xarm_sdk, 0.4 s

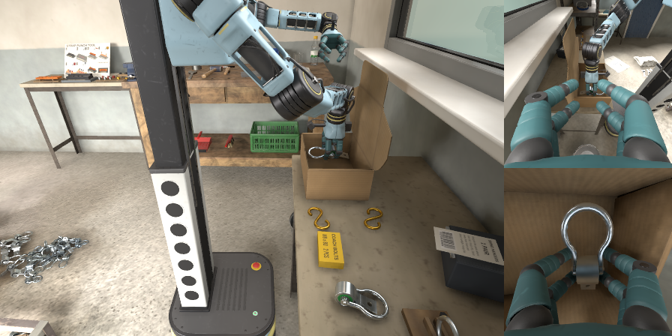R 419 82 863, 1 22 -97, 5 97 22, 37, tips 18 -27 130, 19 26 130, -19 19 129, -19 -20 129. L 448 299 1154, -5 -90 -43, -100 5 0, 25, tips 18 21 132, 19 -21 131, -19 -20 131, -19 21 131. Base. Camera 186 -855 1327, -4 87 -49, 100 3 -4
right.set_servo_cartesian([418.6, 81.6, 862.7, 167.1, -0.3, 177.3])
right.set_gripper_position(281)
right.move_thumb(18.5, -27.2, 130.3)
right.move_index(18.6, 25.9, 130.4)
right.move_middle(-18.6, 19.5, 129.1)
right.move_ring(-18.6, -20.5, 129.4)
left.set_servo_cartesian([448.3, 298.8, 1154.2, -179.8, -64.8, -93.1])
left.set_gripper_position(192)
left.move_thumb(18.5, 20.7, 131.5)
left.move_index(18.6, -20.7, 131.0)
left.move_middle(-18.6, -20.4, 131.3)
left.move_ring(-18.6, 20.8, 131.2)
base.move(0.0, 0.0, 0.0)

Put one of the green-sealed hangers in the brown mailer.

right.set_servo_cartesian([419.2, 87.2, 827.5, 167.0, -0.1, 176.9])
right.set_gripper_position(275)
right.move_thumb(18.4, -28.5, 130.5)
right.move_index(18.6, 26.9, 130.4)
right.move_middle(-18.6, 20.5, 129.2)
right.move_ring(-18.6, -21.7, 129.6)
left.set_servo_cartesian([448.2, 298.8, 1154.3, -179.8, -64.8, -93.2])
left.set_gripper_position(191)
left.move_thumb(18.4, 20.6, 131.5)
left.move_index(18.6, -20.7, 131.7)
left.move_middle(-18.6, -20.8, 131.3)
left.move_ring(-18.6, 21.1, 131.3)
base.move(-0.2, 0.2, 0.0)
